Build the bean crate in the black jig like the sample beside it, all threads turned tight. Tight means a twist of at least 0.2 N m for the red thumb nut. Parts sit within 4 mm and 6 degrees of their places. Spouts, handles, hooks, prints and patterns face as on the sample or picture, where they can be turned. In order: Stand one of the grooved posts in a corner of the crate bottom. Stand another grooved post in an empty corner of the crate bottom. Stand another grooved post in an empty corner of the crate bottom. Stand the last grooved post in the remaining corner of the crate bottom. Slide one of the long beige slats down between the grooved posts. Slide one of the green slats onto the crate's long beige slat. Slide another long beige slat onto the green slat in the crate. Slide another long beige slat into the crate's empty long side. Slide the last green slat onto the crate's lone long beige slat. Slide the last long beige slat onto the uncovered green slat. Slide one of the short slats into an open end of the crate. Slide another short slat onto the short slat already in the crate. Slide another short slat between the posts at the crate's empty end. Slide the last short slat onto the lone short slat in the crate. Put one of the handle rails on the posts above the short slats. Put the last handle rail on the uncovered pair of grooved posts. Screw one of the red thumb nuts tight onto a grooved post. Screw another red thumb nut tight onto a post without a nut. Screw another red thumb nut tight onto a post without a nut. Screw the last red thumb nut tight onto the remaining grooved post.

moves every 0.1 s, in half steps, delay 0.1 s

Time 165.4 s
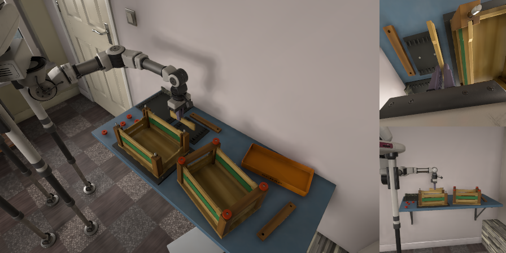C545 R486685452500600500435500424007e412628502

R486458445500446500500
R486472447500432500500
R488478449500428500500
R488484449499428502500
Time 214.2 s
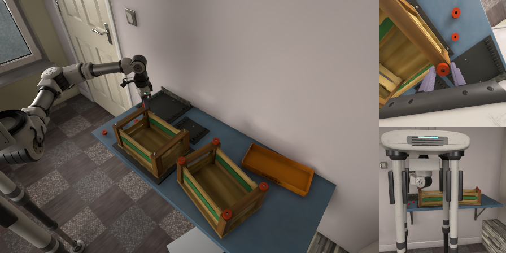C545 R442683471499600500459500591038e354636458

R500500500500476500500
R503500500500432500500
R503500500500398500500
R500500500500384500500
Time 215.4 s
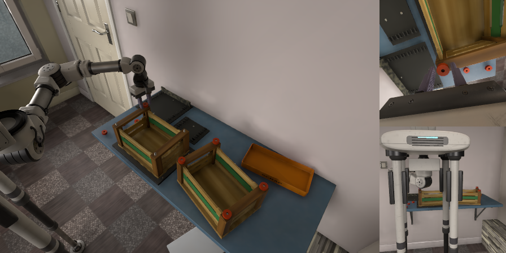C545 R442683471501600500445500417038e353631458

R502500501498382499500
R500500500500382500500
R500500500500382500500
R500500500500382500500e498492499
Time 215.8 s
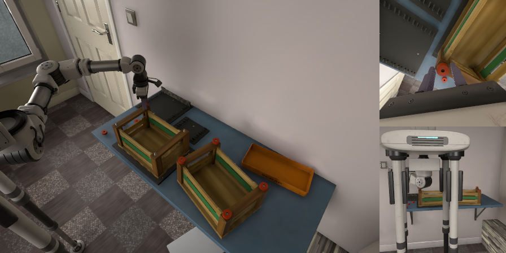C545 R442683471501600501527500404038e353627457

R500500500500382500500
R500500500500382500500
R500500500500380500500
R500500500500380500500
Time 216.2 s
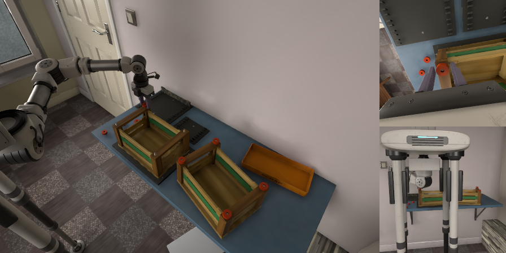C545 R442683471500600501590500457038e353625457

R500500500500382500500
R500500500500382500500
R500500500498382499500
R500498500500382500500
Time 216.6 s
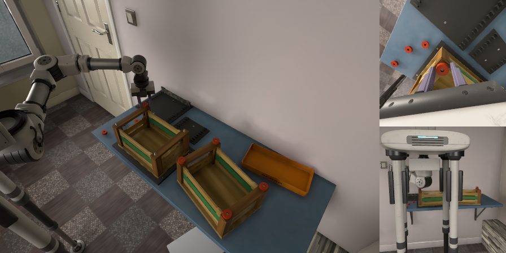C545 R442683471500600501592500540038e354620456

R499500502500382500462
R500500500500382500500e504484495
R500500500500402500500
R500500500500448500500
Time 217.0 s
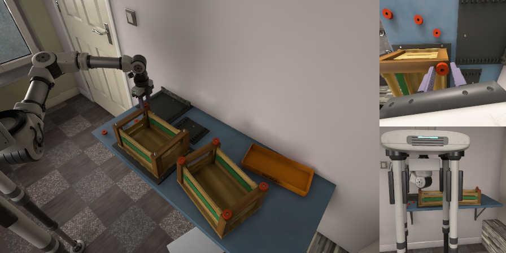C545 R442683471499600500535500594038e355616455

R500500500500506500500
R500500500500564500500
R500500500500604500500
R500500500500618500500
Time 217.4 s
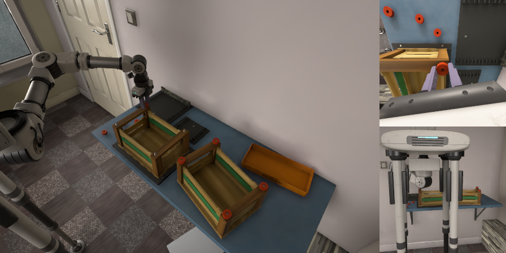C545 R442683471499600500564500577027e354618455

R502500501500620500500
R502500501500620500500
R502500501500618500500
R502500501500618500500
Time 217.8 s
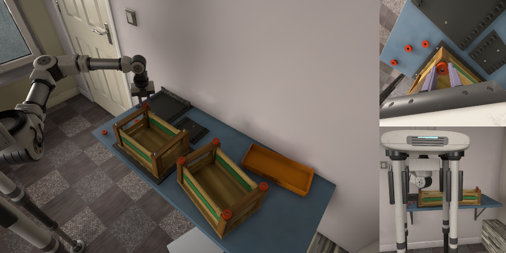C545 R442683471500600501600500501027e353622456

R502500501500620500500
R502500501500620500500
R503500503500620500500
R503500503500618500500
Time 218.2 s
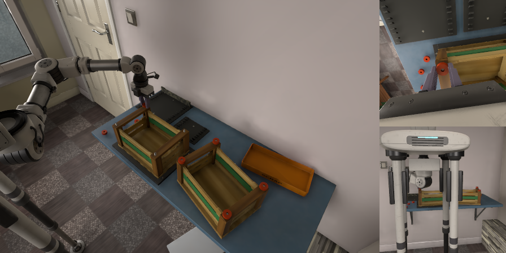C545 R442683471500600500566500425027e353626457

R504500501501618498500
R504500501501620498500
R503500500501620498500e502522504
R503500500501620498500
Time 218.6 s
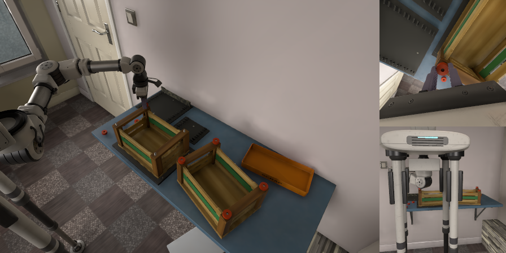C545 R442683471500600500486500401027e353629457

R503500500500620500500
R503500500500620500500
R504500498500618500500
R504500498500618500500
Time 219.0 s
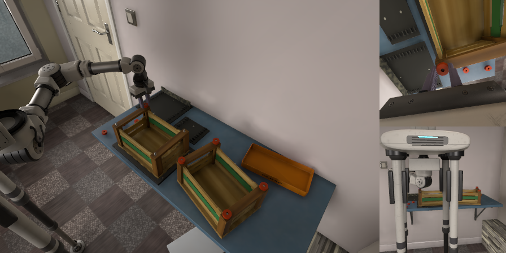C545 R442683472500600500416500446027e353632458

R503500497500620500500
R501500498500620500500
R501500498500620500500
R501500498500620500500
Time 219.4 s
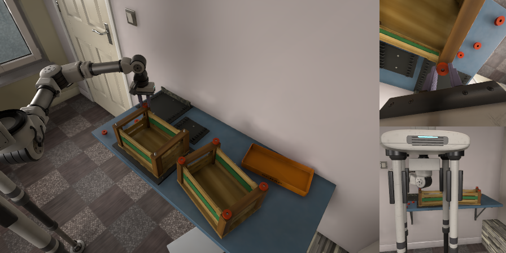C545 R442683472500600499404500529027e354634458

R501500498500620500511
R501500498500618500500
R501500498500598500500
R500500500500552500500
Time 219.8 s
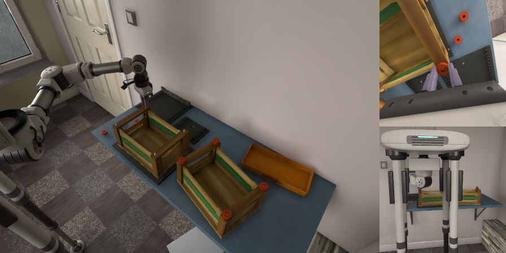C545 R442683471499600500455500589032e354635458

R498502499500516500500
hold
R500500500
hold
hold
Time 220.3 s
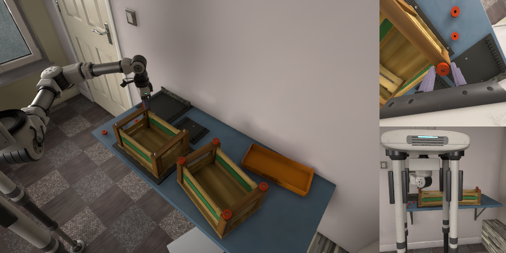C545 R442683471499600500461500592038e354635458

hold
hold
hold
R497500500
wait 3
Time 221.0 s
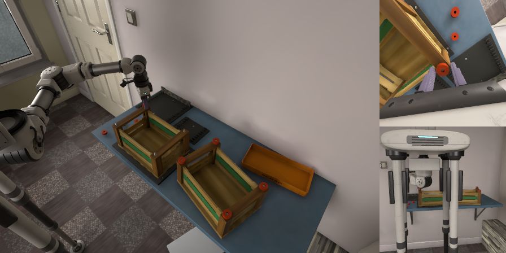C545 R442683471499600500461500592038e354635458

R500500500500452500500e504506501
R500500500500404500500
R501500498500384500500
R500500500500382500500
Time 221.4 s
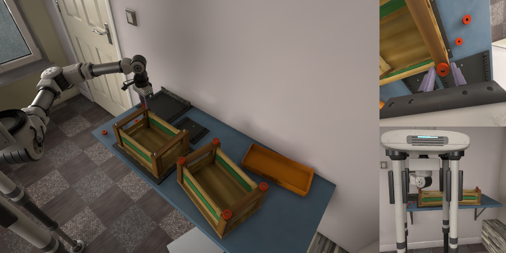C545 R442683471499600500419500559038e354635458

R500500500498380499500
R500500500498380499500
R500500500500382500500
R500500500500382500500
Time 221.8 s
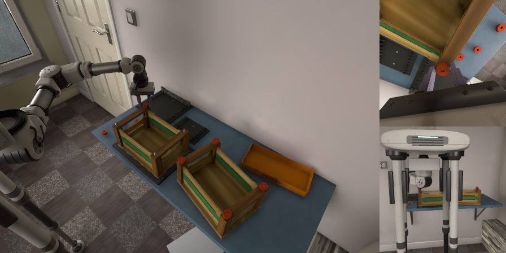C545 R442683471500600499403500477038e353633458

R502500501500380500500
R502500501500380500500
R500500500500382500500
R500500500500382500500e498494499
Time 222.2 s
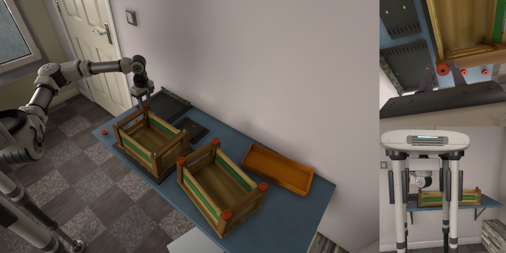C545 R442683471501600500454500411038e353630458

R500500500498380499500
R500500500498380499500
R500500500500382500500
R500500500500382500500
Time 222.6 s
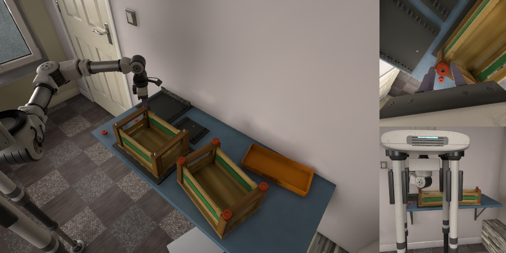C545 R442683471501600500537500407038e353628457

R500500500500382500500
R499500502500380500500
R500498500500380500500
R500500500500382500500e504488498
